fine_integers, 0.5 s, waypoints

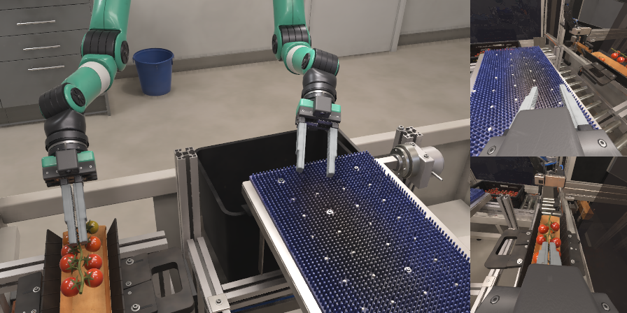R 621 -379 46, 85 -2 -53, -1 -100 1, 3. L 580 46 64, 81 -38 -44, -35 -92 16, 45. Base. Camera 1222 -314 566, -79 25 -55, 30 95 1
62089,-37900,4606,27376,-108,15083,289,57972,4627,6437,24055,-3229,14360,4496,0,0,0

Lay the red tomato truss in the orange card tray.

61906,-37978,1422,28272,-484,14213,0,57940,4576,6398,24008,-3076,14341,4496,97,-47,0
